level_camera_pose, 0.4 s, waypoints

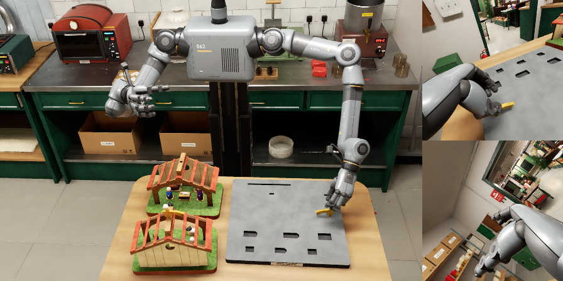R -210 649 1096, 94 -17 -29, -31 -13 -94, 96, tips 17 -13 122, 29 106 123, 6 107 125, -18 107 121. L 357 1148 1095, -39 92 1, 13 4 99, 23, tips 17 -27 124, 25 -66 125, 6 -66 124, -13 -40 67. Base. Camera 1251, -4 60 80, 100 7 0
R448662524594483471469487406096t500500500i500500500m500500500r500500500 L589787524461592501513504599023t500500500i500500500m500500500r500500500 B500500500

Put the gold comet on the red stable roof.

R447662524 L591789523461592501511503599023t500499499
